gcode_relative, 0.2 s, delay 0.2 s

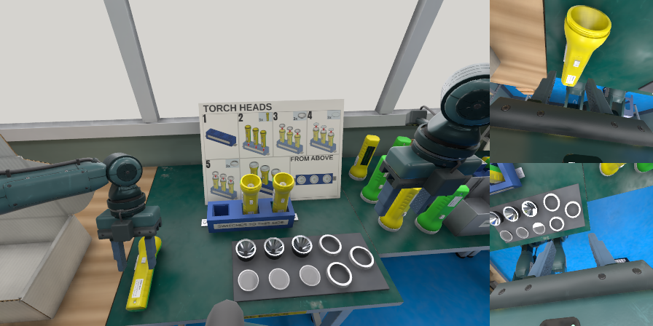R 356 -299 228, 0 0 -100, 1 -100 0, 58. L 369 209 67, -47 -1 -88, 0 -100 1, 52. Base. Head -4 40. Camera 114 -6 550, 76 -5 -64, -7 -100 0

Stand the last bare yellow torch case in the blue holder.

T2 G91 G1 X0.0 Y-1.1 Z-14.4
